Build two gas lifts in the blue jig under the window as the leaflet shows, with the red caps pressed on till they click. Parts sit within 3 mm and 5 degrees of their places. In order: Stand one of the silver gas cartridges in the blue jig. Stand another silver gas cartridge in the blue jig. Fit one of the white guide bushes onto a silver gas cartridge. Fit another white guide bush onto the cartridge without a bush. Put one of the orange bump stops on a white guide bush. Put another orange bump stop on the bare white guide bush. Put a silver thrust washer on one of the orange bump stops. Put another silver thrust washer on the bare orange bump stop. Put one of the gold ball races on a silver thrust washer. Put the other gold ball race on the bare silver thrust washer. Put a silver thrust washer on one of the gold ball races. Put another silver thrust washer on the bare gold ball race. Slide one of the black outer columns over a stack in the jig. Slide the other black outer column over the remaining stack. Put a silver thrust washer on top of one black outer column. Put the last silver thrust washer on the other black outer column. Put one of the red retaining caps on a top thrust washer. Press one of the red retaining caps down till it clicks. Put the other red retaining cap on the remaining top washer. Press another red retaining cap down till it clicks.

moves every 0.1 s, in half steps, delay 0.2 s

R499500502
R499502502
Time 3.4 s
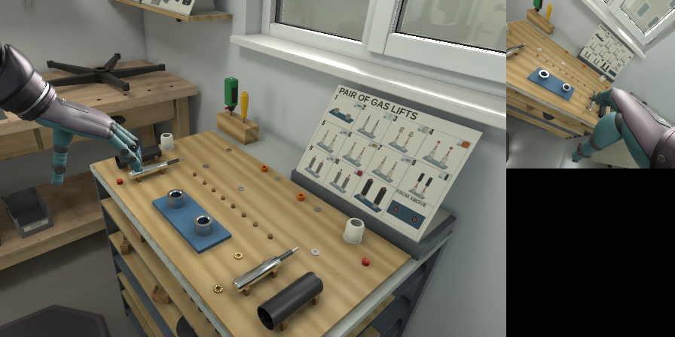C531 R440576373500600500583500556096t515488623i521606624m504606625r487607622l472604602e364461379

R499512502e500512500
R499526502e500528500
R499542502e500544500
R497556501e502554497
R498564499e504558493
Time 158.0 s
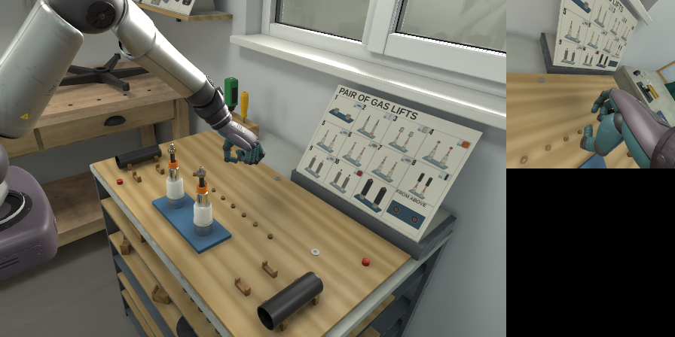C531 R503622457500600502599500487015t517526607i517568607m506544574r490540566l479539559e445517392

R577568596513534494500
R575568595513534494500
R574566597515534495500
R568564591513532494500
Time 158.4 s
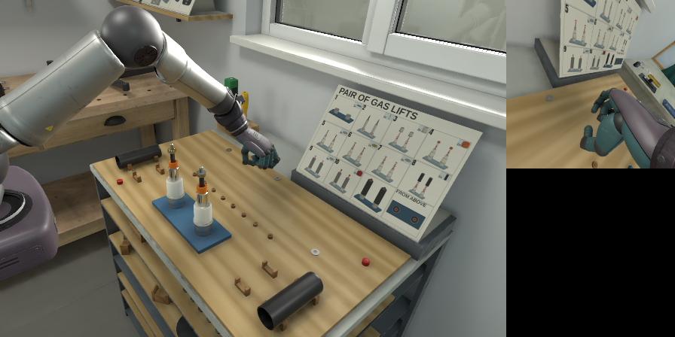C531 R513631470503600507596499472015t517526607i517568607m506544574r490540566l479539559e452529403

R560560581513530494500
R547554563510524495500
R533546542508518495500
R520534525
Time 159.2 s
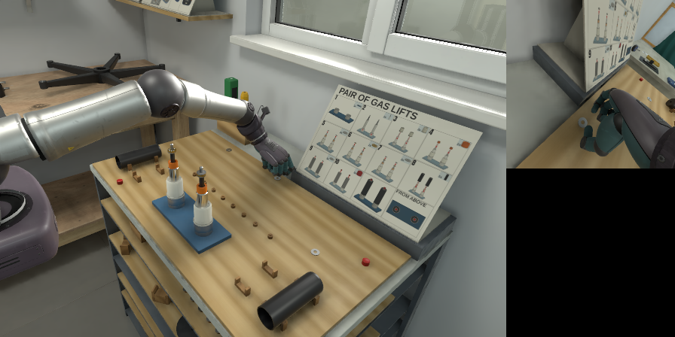C531 R528647490509599515587500450015t517526607i517568607m506544574r490540566l479539559e455561424

hold
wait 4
R502514501
R504530505500498500500
R503538507
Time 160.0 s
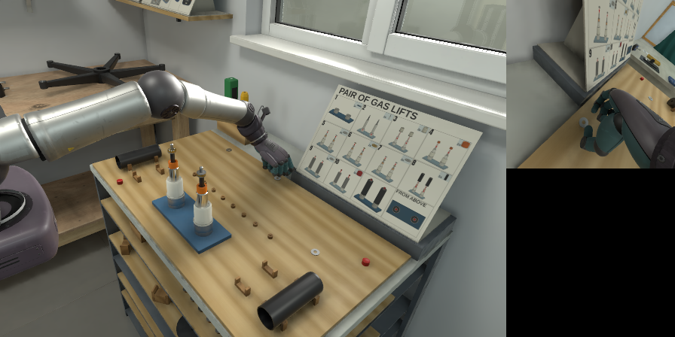C531 R528648490509598515587500450015t517526607i517568607m506544574r490540566l479539559e455562424

R504536505
R502522501
hold
hold
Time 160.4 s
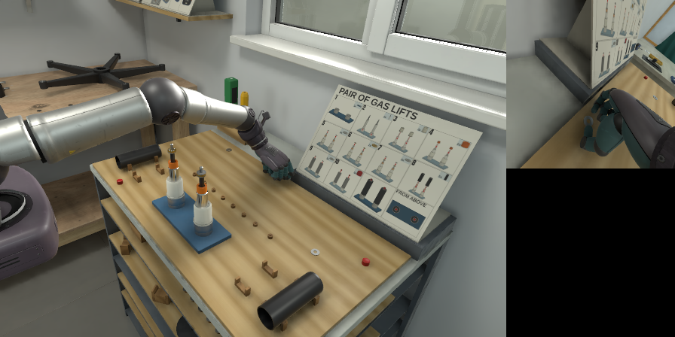C531 R529653491509598515587500451015t517526607i517568607m506544574r490540566l479539559e455567426

Rt501505500i500496501
hold
Ri500495500
Ri501495500
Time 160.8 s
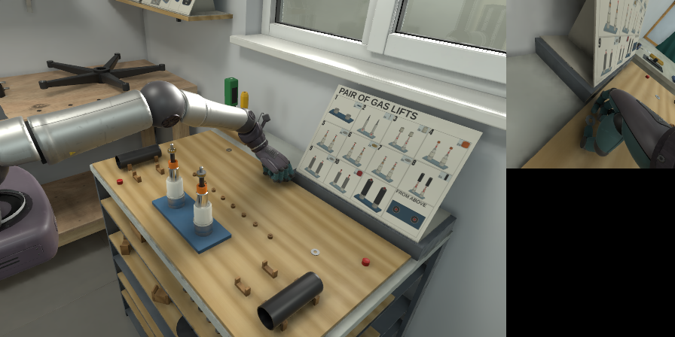C531 R529654491509598515587500451013t517527607i517566608m506544574r490540566l479539559e455567426

Rt500502500i501495500
Rt500502500i501495500
Rt500499499i500499499
Rt500502498i500497498m500500498r500500498l500500499
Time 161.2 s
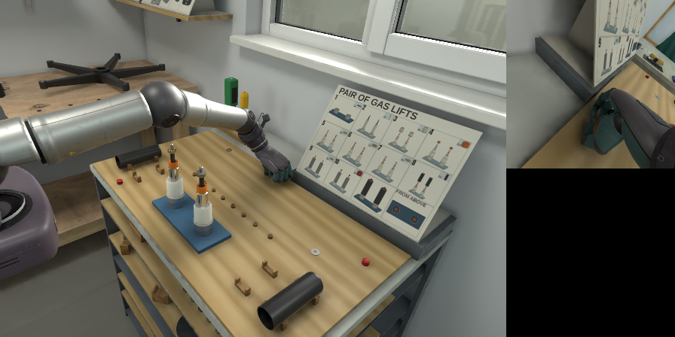C531 R529654491509598515587500451008t518530607i518562608m506544574r490540566l479539559e455567426

Rt500504497i500496497m500500497r500500497l501500497
Rt500504498m500500497
Rt500504498i501494498m500500497r500500497l501501497
Rm500500497r500500497l501500497
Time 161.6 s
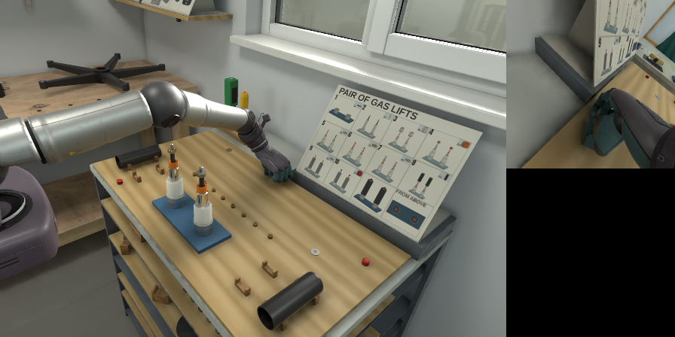C531 R529654491509598515587500451008t518530606i518561608m506544572r490540564l479539558e455567426

Rm500500497l500500498
Rm500500497r500500497l500500498
hold
Rm500500497r500501497l500501498
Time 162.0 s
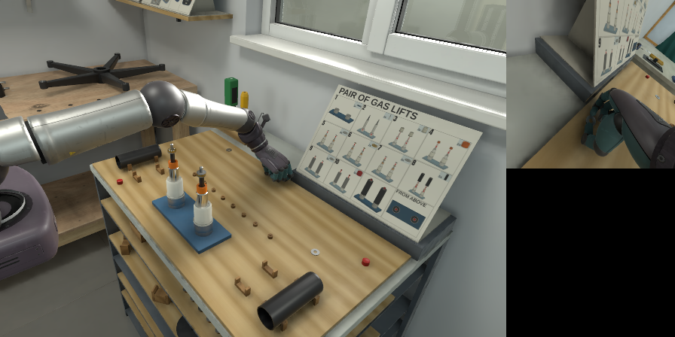C531 R529654491509598515587500451007t518530607i518562608m506544569r491540560l479539555e455567426

R498490499
R493478496m500500497l500501498
R480462487502498501500i501494497m500501498r499501499l500501499
R458448476502494501500
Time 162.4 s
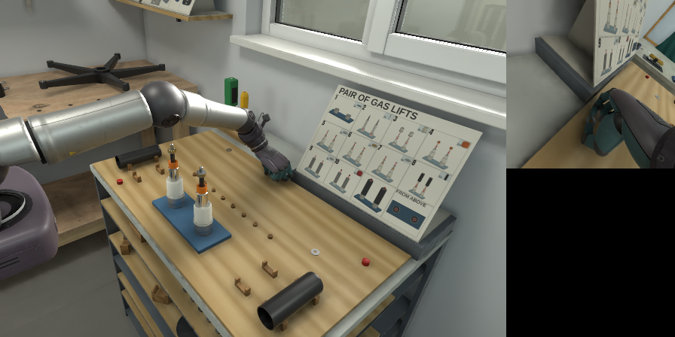C531 R529654491509598515587500451007t518531607i518562609m506544565r491541557l479540552e455567426

R432438462502490501500
R408428451500488500500r500501499l500501499
R393420444500486500500
R385414442499486502500
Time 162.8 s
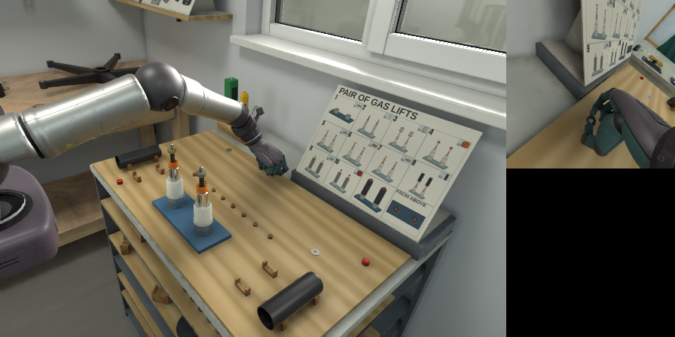C531 R522646488508598516589501454008t518531607i518562609m506545563r490542557l478541551e455556422

R384412443499486502500
R384408443499486502500
R386408444499486502500
R388406445499486502500
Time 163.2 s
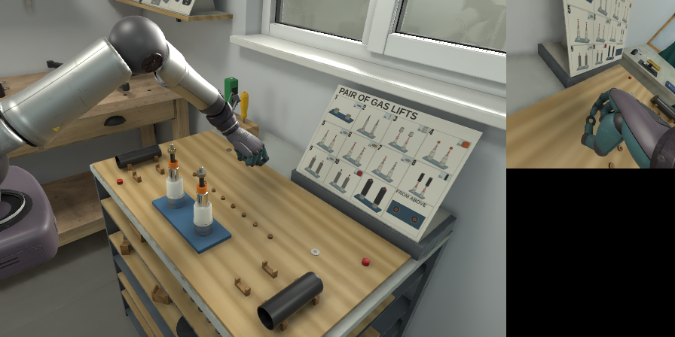C531 R504633479507598517592500460008t518531607i518562609m506545563r490542556l478542551e451534412

R389406444499484502500
R388408441499484502500
R389410437499484502500
R389414432499486502500
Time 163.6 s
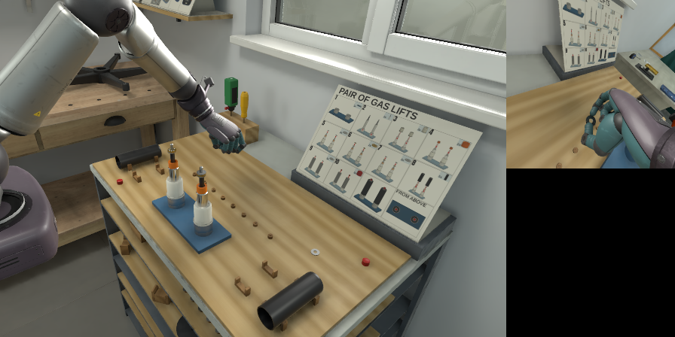C531 R487618471505598517595501468008t518531607i518562609m506545563r490542556l478542551e441516401

R391420426498486499500
R393428423498486499500
R400446422499486502500
R412464425499488502500
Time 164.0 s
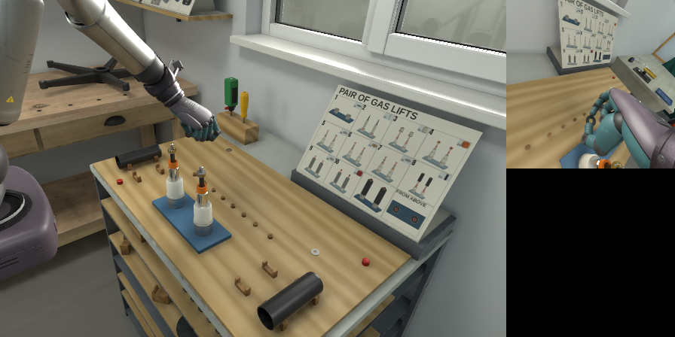C531 R469605461504598518597500476008t518531607i518562609m506545563r490542556l478542551e425502389

R434488439499490502500
R457504456
R476510475
hold
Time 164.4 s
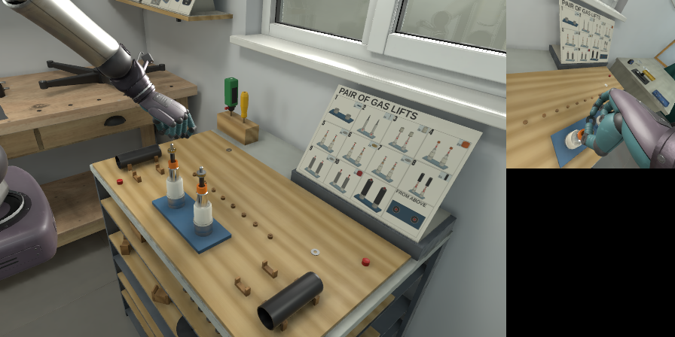C531 R456600450503598518598500482008t518531607i518562609m506545563r490542556l478542551e406493379

hold
hold
hold
hold
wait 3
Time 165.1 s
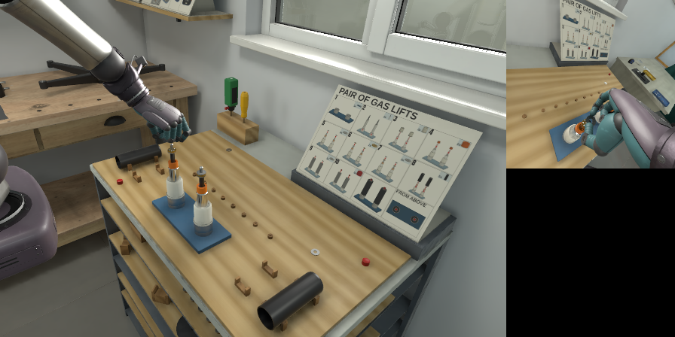C531 R454601448503598517598500483008t518531607i518562609m506545563r490542556l478542551e402492378

R499502497
R501504498
R501508498
R501510498
R499512497
R499512497
R499512497
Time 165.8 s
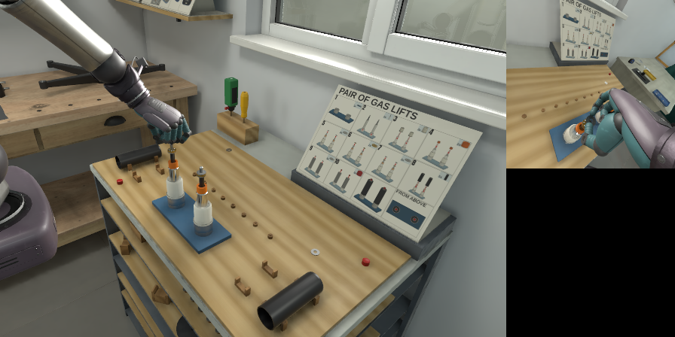C531 R454602448503598517598501483008t518531607i518562609m506545563r490542556l478542551e403492379

R499512497
R499514497
R499514497
R499512497
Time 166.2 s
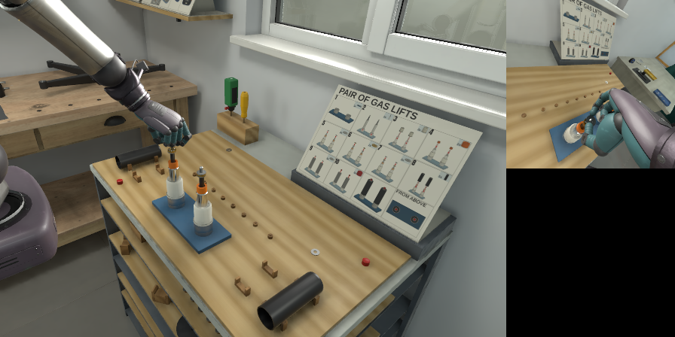C531 R454604448503598517598501483008t518531607i518562609m506545563r490542556l478542551e405493380

R499512497
R499508497
R499506497
hold
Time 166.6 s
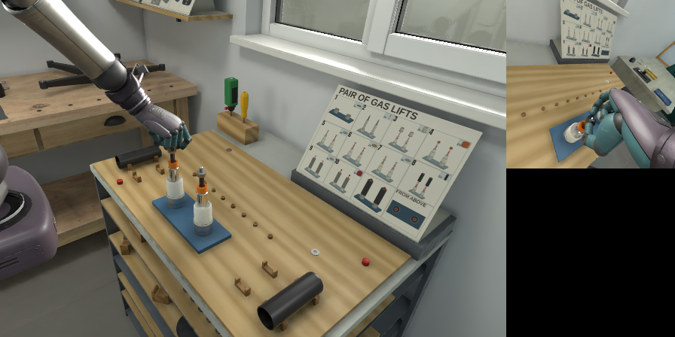C531 R454607448503598517598500483008t518531607i518562609m506545563r490542556l478542551e408494381

hold
R499498497
hold
hold
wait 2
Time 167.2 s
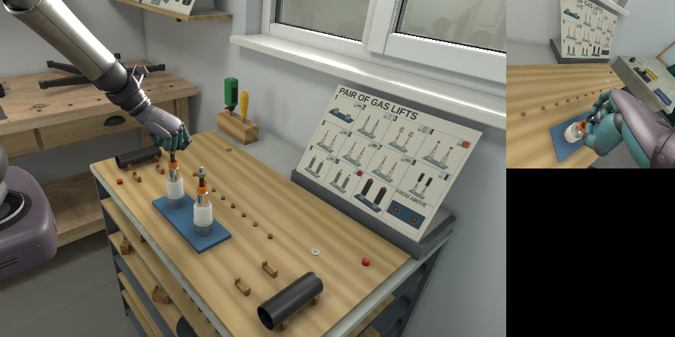C531 R454607448503598517598500483008t518531607i518562608m506545563r490542556l478542551e408494381

hold
Rt500502499i501496498
Rt500501500i500499500
Rt500498500i500502500
Rt500496500i499504500
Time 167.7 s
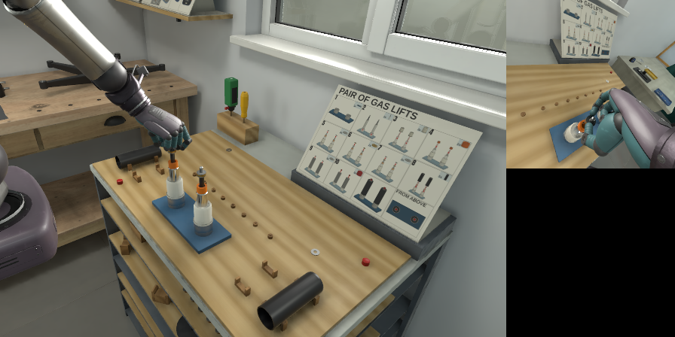C531 R454607448503598517598500483008t518531607i518562608m506545563r490542556l478542551e408494381

Rt500496500i499506500m500500501
Rt500498500i500504500m500499505r500498503l500499501
Rm500500506r500498506l501498505
Ri500500499m500500506r500499505l500498504
